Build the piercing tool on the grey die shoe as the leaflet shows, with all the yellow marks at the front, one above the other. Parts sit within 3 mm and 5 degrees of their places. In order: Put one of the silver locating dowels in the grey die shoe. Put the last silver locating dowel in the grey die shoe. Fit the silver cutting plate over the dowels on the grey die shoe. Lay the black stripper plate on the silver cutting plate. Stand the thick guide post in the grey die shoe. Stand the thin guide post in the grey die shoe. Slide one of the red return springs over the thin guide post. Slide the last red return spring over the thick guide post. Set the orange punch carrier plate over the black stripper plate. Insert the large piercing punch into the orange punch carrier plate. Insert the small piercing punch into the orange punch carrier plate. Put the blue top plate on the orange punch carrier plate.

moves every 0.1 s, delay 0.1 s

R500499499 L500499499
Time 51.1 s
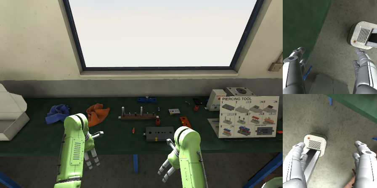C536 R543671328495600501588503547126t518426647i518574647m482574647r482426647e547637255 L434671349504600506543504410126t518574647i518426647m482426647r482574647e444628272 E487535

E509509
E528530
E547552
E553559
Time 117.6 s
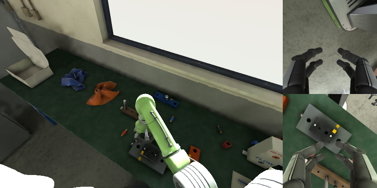C550 R506673318501598482400499493031t518477646i518523647m482523646r482477647e542620261 L411769217500595469578480440039t518528647i518472646m482472646r482528647e457648243 E500550

R495498511497519502500
R495498511497518502500
R495499512497518501500
R495499511497518501500
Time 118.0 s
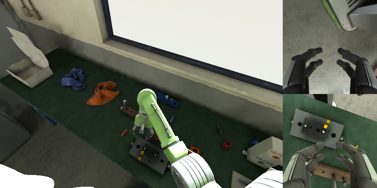C550 R504673323493597477402498522031t518477646i518523647m482523646r482477647e540617267 L411769217500595469578480440039t518528647i518472646m482472646r482528647e457648243 E500550

R495498511497519502500
R496498511497519502500
R495498511497519502500
R495499510497519502500
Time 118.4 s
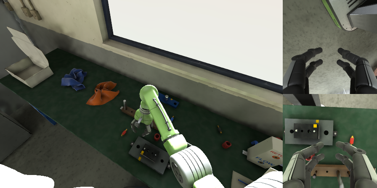C550 R501672329484596475413498548031t518477646i518523647m482523646r482477647e540614272 L411769217500595469578480440039t518528647i518472646m482472646r482528647e457648243 E500550

R495499510498518502500
R496498511498518503500e502503505
R496498511498518503500
R495498510498519503500
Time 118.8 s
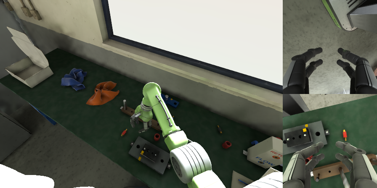C550 R498671334474594477429498571031t518477646i518523647m482523646r482477647e540613275 L411768217500595469578480440039t518528647i518472646m482472646r482528647e457648243 E500550

R495498510498519503500
R495499510498519503500
R495499510499519503500
R495499510499518503500
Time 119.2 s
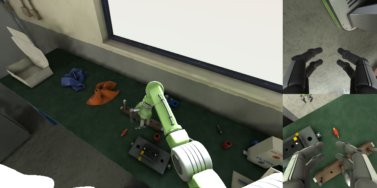C550 R495671339465592483452498588031t518477646i518523647m482523646r482477647e541614276 L411768217500595469578480440039t518528647i518472646m482472646r482528647e458648243 E500550

R495498510499518504500
R496498510500519504500
R496498510500519504500e503507494
R495498510500518504500e502509494 Le499499500
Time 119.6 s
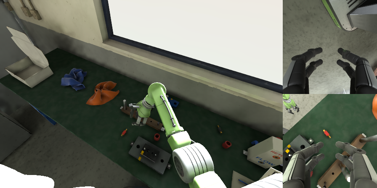C550 R493670344456590493479498598031t518477646i518523647m482523646r482477647e542615275 L411768217500595469578480440039t518528647i518472646m482472646r482528647e458648243 E500550

R495499510500519503500
R494499510500519503500
R494499509501519504500
R495498509501518504500
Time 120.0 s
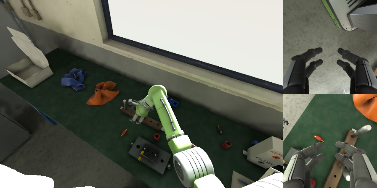C550 R490670349452587505507498600031t518477646i518523647m482523646r482477647e542617272 L411768217500595469578480440039t518528647i518472646m482472646r482528647e457648243 E500550

R495498509501518504500
R494498510501519504500
R494498510502519503500
R494499509502518503500
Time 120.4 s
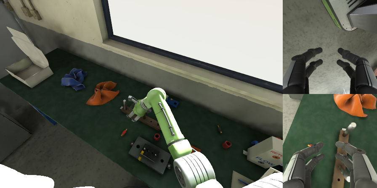C550 R487669354450584520535498594031t518477646i518523647m482523646r482477647e543619269 L411768217500595469578480440039t518528647i518472646m482472646r482528647e457648243 E500550

R494499509502519503500
R494499509502519503500
R494498510503519503500
R494499510503518503500
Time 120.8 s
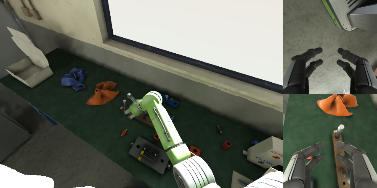C550 R485669360455582536560498580031t518477646i518523647m482523646r482477647e542621266 L411768217500595469578480440039t518528647i518472646m482472646r482528647e457648243 E500550

R494499510503518503500
R494498510503519504500
R493498510503518504500
R492498514502515502500
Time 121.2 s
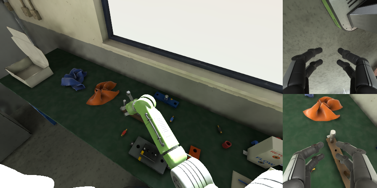C550 R482669365463578551580499560031t518477646i518523647m482523646r482476647e541621264 L411768217500595469578480440039t518528647i518472646m482472646r482528647e457648243 E500550

R490500517501511501500
R490507518501506501500
R493516514
R497516508
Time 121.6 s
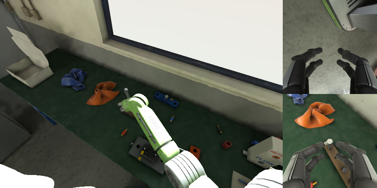C550 R478671372469577556587500549031t518477646i518523647m482523646r482476647e536621269 L411768217500595469578480440039t518528647i518472646m482472646r482528647e457648243 E500550

R500512503
R501507499
hold
hold
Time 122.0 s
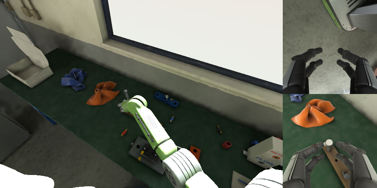C550 R477676374469577556587500549031t518477646i518523647m482523646r482476647e535622271 L411768217500595469578480440039t518528647i518472646m482472646r482528647e457648243 E500550

hold
R500499501t500502500i500498500m500498501r500503500
R499498502500500501500t500504499i500494498m500495499r500506498
Rt500512496i500482494m500483495r500518494
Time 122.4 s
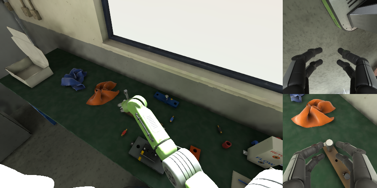C550 R477676374469576556587500549029t518477646i518523647m482523647r482477647e535622272 L411768217500595469578480440039t518528647i518472646m482472646r482528647e457648243 E500550

Rt500504500i500496500m500497500r500504500
Rt500502501i500498501m500498501r500502501
Rt500496502i500505502m500501503r500499503
Rm500498501r500502501
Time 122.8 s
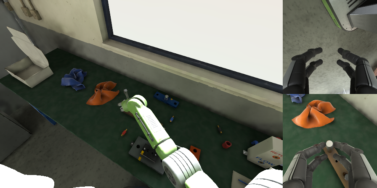C550 R477675375468576556587500549019t518482646i518517646m482516646r482485646e535622272 L411768217500595469578480440039t518528647i518472646m482472646r482528647e457648243 E500550

Rm500496500r500504500
Rm500495500r500505500
Rm500495500
Rm500495500r500504500
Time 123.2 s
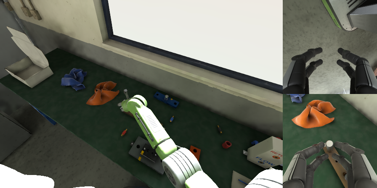C550 R477675375468576556587500549025t518479647i518520647m482512647r482489646e535622272 L411768217500595469578480440039t518528647i518472646m482472646r482528647e457648243 E500550

Rm500495500r500505500
Rm500495500
Rt500502500i500499500
Rt500513495i500483494m500485492r500515492
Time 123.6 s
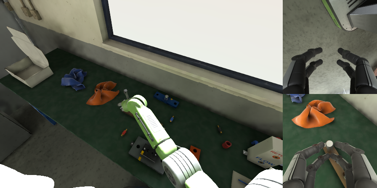C550 R477675375468576556587500549025t518479647i518520647m482507647r482493647e535622272 L411768217500595469578480440039t518528647i518472646m482472646r482528647e457648243 E500550

Rt500503500i500498500m500497500r500503500
Rt500504500i500500501m500498500
Rt500507498i500490496m500487494r500513494
Rt500518492i500474487m500473483r500527483
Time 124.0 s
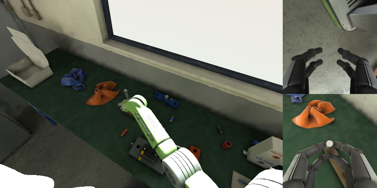C550 R477675375468576556587500549018t518484646i518517647m482507648r482493648e535622272 L411768217500595469578480440039t518528647i518472646m482472646r482528647e457648243 E500550

R501499499t500524487i500463478m500463473r500536473
R501496499
R500492499t500524488i500465480r500535475
R500487500t501524487
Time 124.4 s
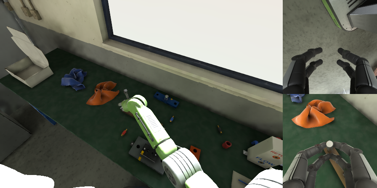C550 R477675374468576556587500549013t518486646i518515645m482505646r482496646e535622272 L411768216500595469578480440039t518528647i518472646m482472646r482528647e457648243 E500550

R501484499
R502479497
R502474495
R504465491500499500500
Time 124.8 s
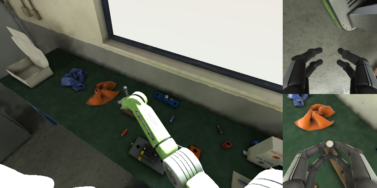C550 R477668374468576556587500549013t519486645i518515645m482505646r482496646e535620271 L411768216500595469578480440039t518528647i518472646m482472646r482528647e457648243 E500550

R505455487500497500500
R506449484500497500500
R507448484500497500500
R507448484500497500500e503489496
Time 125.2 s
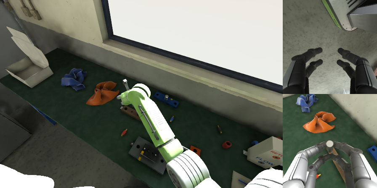C550 R479649368466576555585500552013t519486645i518515645m482505646r482496646e537616268 L411768216500595469578480440039t518528647i518472646m482472646r482528647e457648243 E500550

R507448485500497500500e501495500
R506448485500497500500e498499505 Le498499500
R506447484499497500500e497496507
R507448483499497500500e496492507
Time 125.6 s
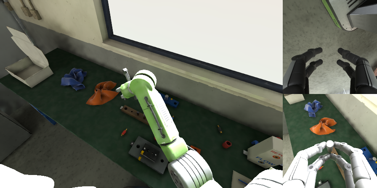C550 R481627362464576554583500556013t519486645i518515645m482505646r482496646e538613267 L411768217500595469578480440039t518528647i518472646m482472646r482528647e458648243 E500550

R508451480500496500500e496493508
R511454473500496500500e498497505 Le499499500
R514464464499497500500e501500497
R517477456500497500500e506507487 Le499498500
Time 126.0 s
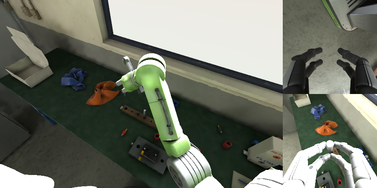C550 R485607352461576552580500560013t519486645i518515645m482505646r482496646e537611269 L411768216500595469578480440039t518528647i518472646m482472646r482528647e458648243 E500550

R518492451500496500500e511512477
R518508452499496500500e516517469 Le501500500
R517522456499496500500e519521464 Le500499500
R513534465499496499500e520525464 Le499498500
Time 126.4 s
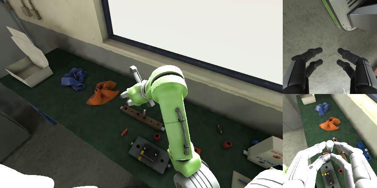C550 R492605333458576550577500564013t519486645i518515645m482505646r482496646e542616260 L411768217500595469578480440039t518528647i518472646m482472646r482528647e457648243 E500550

R510544474499496499500
R508550481499497500500
R507551483499497500500
R506550484499497500500t499524488i501465480
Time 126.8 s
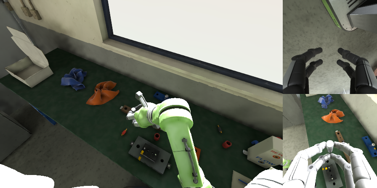C550 R496625322456576548574500567013t519486645i518515645m482505646r482496646e550628244 L411768217500595469578480440039t518528647i518472646m482472646r482528647e457647243 E500550

R506550484499497500500i501465480
R507550484500497500500i501465480
R507550483500496500500i501465480
R506547484500497500500i501465480
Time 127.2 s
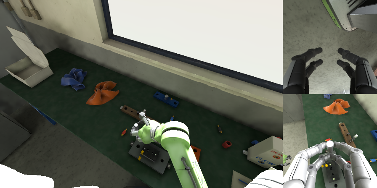C550 R499647316454576545570500571013t518486645i518515645m482505646r482496646e559634229 L411768217500595469578480440039t518528647i518472646m482472646r482528647e457647243 E500550

R506543486500498500500i501465480
R505534489i501465480
R503524492500499500500i501465480
R501512496
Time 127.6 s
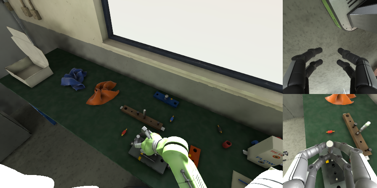C550 R501664310453576544568500573013t518486645i518515645m482505646r482496646e564635217 L411768217500595469578480440039t518528647i518472646m482472646r482528647e457647243 E500550

R501504498
hold
hold
R498502502500500501500
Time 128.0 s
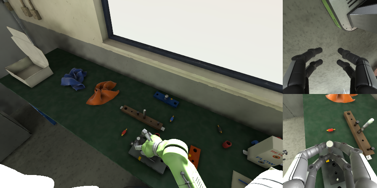C550 R501666310453577544568500573013t518486645i518515645m482505646r482496646e565635216 L411768217500595469578480440039t518528647i518472646m482472646r482528647e457647243 E500550

R496506503499500502500
R497507502
R499505501
R500504500
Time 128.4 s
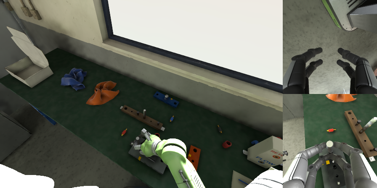C550 R500669311451576543568502573013t518486645i518515645m482505646r482496646e565636216 L411768217500595469578480440039t518528647i518472646m482472646r482528647e457647243 E500550

R500504500
R501504499
R501504499
hold
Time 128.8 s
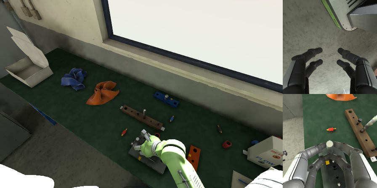C550 R500671311451576543568502573013t518486645i518515645m482505646r482496646e565636216 L411768217500595469578480440039t518528647i518472646m482472646r482528647e457647243 E500550

R500500500
hold
hold
R500503500
R500507500
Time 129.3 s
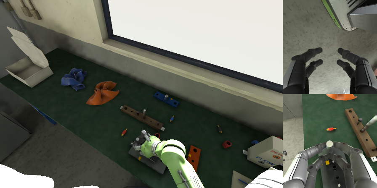C550 R500672311451576543568502573013t518486645i518515645m482505646r482496646e565636216 L411768217500595469578480440039t518528647i518472646m482472646r482528647e457647243 E500550

R500507499
R500506500t501518491i500472486m500471482r500528482
Rt500506497i500490496m500489495r500510495
Rt500499500i500501500m500501500r500499500
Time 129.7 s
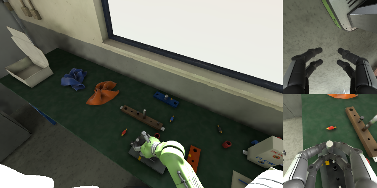C550 R500675311451576543568502573013t518486645i518515645m482505646r482496646e565637216 L411768217500595469578480440039t518528647i518472646m482472646r482528647e457647243 E500550

Rt500499500m500501500r500499500
Rt500499500i500502500m500502500r500499500
Rt500498500i500502500m500502500r500499500
Rt500494500i500505500m500506500r500494500
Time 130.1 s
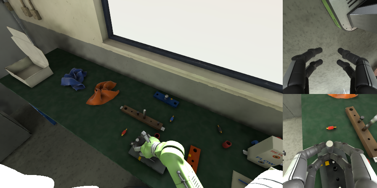C550 R500675311451576543568502573018t518483646i518517646m482507647r482493646e565637216 L411768217500595469578480440039t518528647i518472646m482472646r482528647e457647243 E500550

Rt500491501i500509501m500515500r500485500
Ri500507501r500485500
Rt501497500i500503500m500511500
Rt501501500i500499500
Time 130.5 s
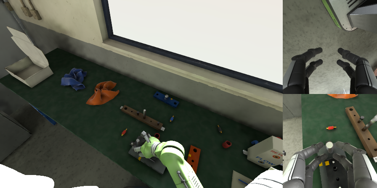C550 R500675311451576543568502573033t518475647i518524646m482518647r482482646e565637216 L411768217500595469578480440039t518528647i518472646m482472646r482528647e457647243 E500550

hold
R501499499r500499500
R503491498
R504481497500501500500t500502500i500498500m500498500r500501500
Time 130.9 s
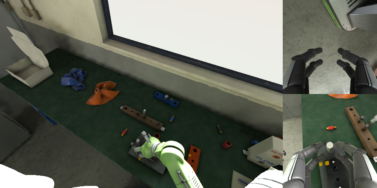C550 R500675311451576543568502573031t519476647i518523646m482523647r482477647e565636216 L411768217500595469578480440039t518528647i518472646m482472646r482528647e457647243 E500550

R503471497500503500500t500506498i500491497m500490497r500509497
R499467502500504500500t500502500i500499500m500498500r500502500e500500509
R489474518500505500500t500508498i500489497m500488497r500512497e491507527
R479484535500507499500t500498501i500503501m500504501r500497501e481511543
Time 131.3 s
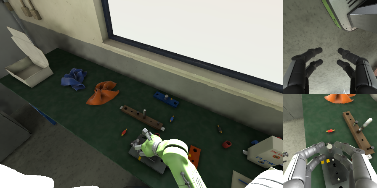C550 R501664310453576545571502571022t519480646i518518645m482518645r482482645e565635217 L411768217500595469578480440039t518528647i518472646m482472646r482528647e457647243 E500550

R474492544500508499500t500498501i500503501e476509549
R473496546500507500500i500506502e473506547
R473497545501507500500e472504545
R474497544501507499500r500498501e471501543
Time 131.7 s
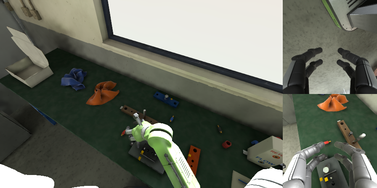C550 R490659327458576549578502563025t519479647i518520646m482520646r482480646e555639236 L411768217500595469578480440039t518528647i518472646m482472646r482528647e457647243 E500550

R474497544501507500500e470497543
R474497543501507500500e471494539
R475497542501506500500e472492537
R477497539500505500500e474491534
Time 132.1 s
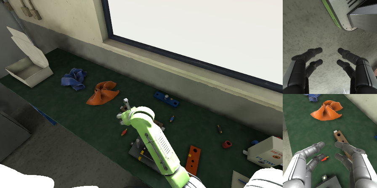C550 R479658347465576554584501554027t519479647i518521646m482521646r482478647e543638255 L411768217500595469578480440039t518528647i518472646m482472646r482528647e457647243 E500550

R483498530500504500500e480492526
R488498521e487494517
R494499510e494497508
Re498500501
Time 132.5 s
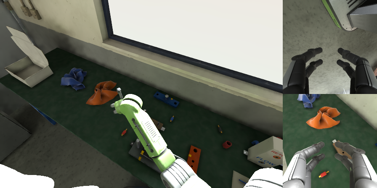C550 R471657361468577556587500549027t519479647i518521646m482521646r482478647e534634266 L411768216500595469578480440039t518528647i518472646m482472646r482528647e458647243 E500550

R502499499
hold
hold
hold
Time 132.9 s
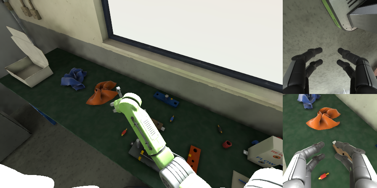C550 R470657362468576556587500550027t519479647i518521646m482521646r482478647e533634268 L411767217500595469578480440039t518528647i518472646m482472646r482528647e457647243 E500550

B496500495
B485500482
B469501464
B456502449
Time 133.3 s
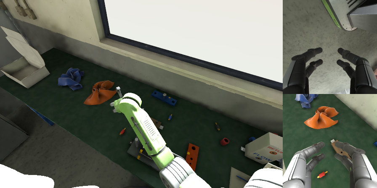C551 R471658360468577555587501550027t519479647i518521646m482521646r482478647e533634266 L411767214501595468578480440039t518528647i518472646m482472646r482528647e457647241 E500550

B449503441
B449503441
B455502447
B467501460
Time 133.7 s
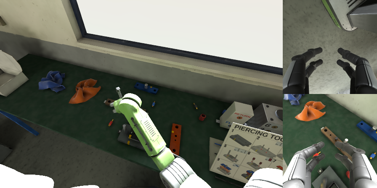C550 R470656362467576556587500550027t519479647i518521646m482521646r482478647e531634272 L410767218500595470578481440039t518528647i518472646m482472646r482528647e456647247 E500550

B483501479
hold
hold
hold
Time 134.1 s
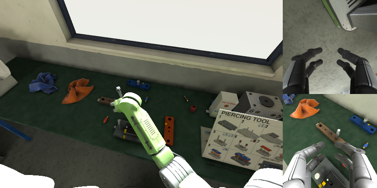C550 R471657363468576556587500550027t519479647i518521646m482521646r482478647e534634269 L411768218500595469578480440039t518528647i518472646m482472646r482528647e458647244 E500550

hold
hold
hold
hold
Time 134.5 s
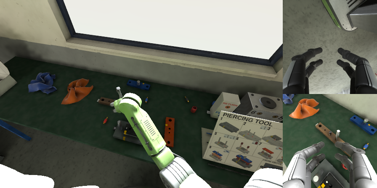C550 R470657361468576556587500550027t519479647i518521646m482521646r482478647e533634267 L411767216500595469578480440039t518528647i518472646m482472646r482528647e457647243 E500550

R500501501
hold
hold
R501502505
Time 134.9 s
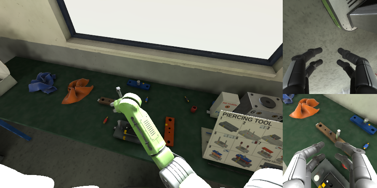C550 R471657362468576556587500550027t519479647i518521646m482521646r482478647e534634267 L411767217500595469578480440039t518528647i518472646m482472646r482528647e457647243 E500550

R502506513
R502513524
R501519534
R501519536
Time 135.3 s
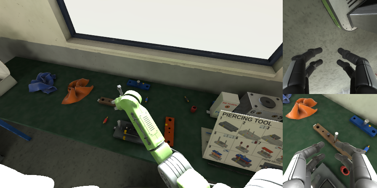C550 R470661370468576556587500550027t519479647i518521646m482521646r482478647e532633272 L411767217500595469578480440039t518528647i518472646m482472646r482528647e457647243 E500550

R501516532
R500516524
R498517516
R498517508
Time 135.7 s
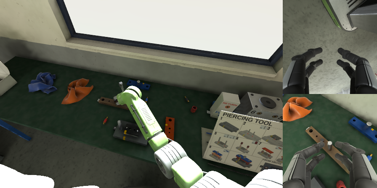C550 R470669382468577556587500550027t519479647i518521646m482521646r482478647e529630280 L411767216500595469578480440039t518528647i518472646m482472646r482528647e457647242 E500550

R499514503
R500508500
hold
R501500499
